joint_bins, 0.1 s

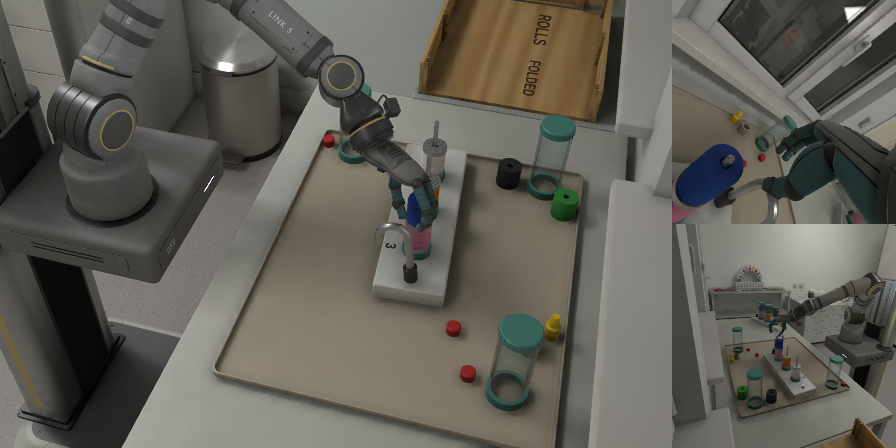R joints -71 37 -72 111 -17 18 64, 557 -9 163, 22 -20 -95, 78 -54 30, 32, tips 13 17 104, 20 62 105, 5 62 105. Torso joints 474. Base. Camera 687 -839 969, -20 68 -70, 96 28 0

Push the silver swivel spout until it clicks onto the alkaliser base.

128 128 128 128 128 128 128 103 128 128 128 128 128 128 128 128 128 128 128 128 128
